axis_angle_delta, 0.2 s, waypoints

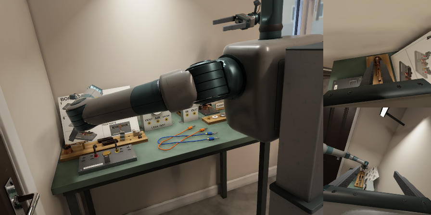R 549 -245 562, 34 94 -7, 91 -30 28, 128. L 710 604 95, 11 58 -81, 98 -18 0, 22. Base. Camera -408 618 546, 85 -41 -32, -46 -88 -10

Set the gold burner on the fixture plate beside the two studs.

right position: 0.0 0.0 0.0
left position: 0.0 0.0 -0.5; rotation: 0.27 0.64 -0.72 0.1
base: 0.0 0.0 0.0
